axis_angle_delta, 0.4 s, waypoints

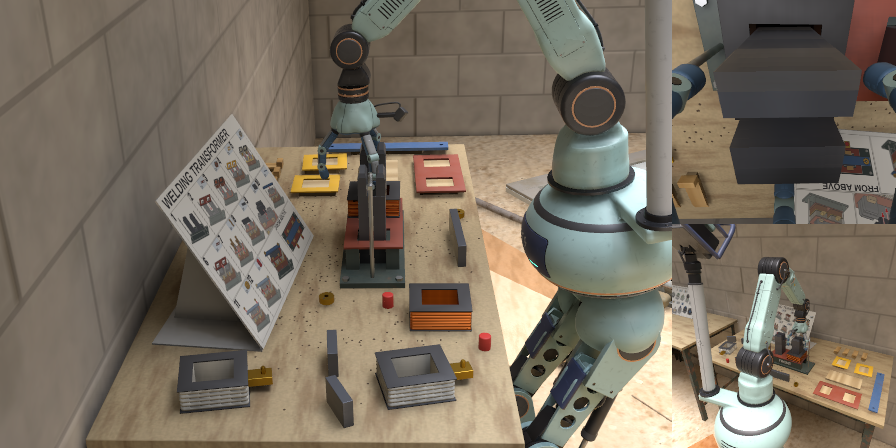R 412 -68 142, -3 1 -100, 65 76 -1, 118, tips 0 -67 147, 59 34 147, -57 33 147. Base. Camera 608 1551 802, -8 -90 -43, -99 11 -4

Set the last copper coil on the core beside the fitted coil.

position: -1.6 4.0 10.4; rotation: -0.40 -0.85 0.34 0.1; gripper: 11.8; thumb: 0.0 -0.1 0.0; index: 0.0 0.0 0.0; middle: 0.0 0.0 0.0
base: 0.0 0.0 0.0
